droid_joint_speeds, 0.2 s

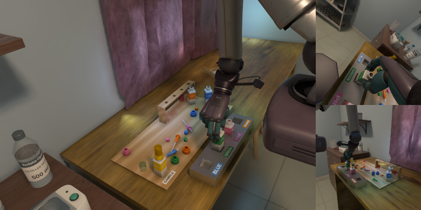R joints 5 49 -15 129 -106 -49 1, 305 18 98, -1 0 -100, 0 100 0, 27, tips 15 25 124, 23 67 125, 7 67 125, -10 42 56, -22 42 51. Torso joints 761. Base. Camera 61 619 635, 53 -65 -54, -81 -58 -9

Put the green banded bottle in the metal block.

[0.06, 0.23, 0.07, -0.08, 0.15, 0.06, -0.19, 0.87, 0.000, 0.000, 0.000, 0.000, 0.000, 0.000, 0.000, 0.000, 0.000, 0.000, 0.000, 0.000, 0.000, 0.000, 0.000, 0.000, 0.000, 0.000, 0.00]
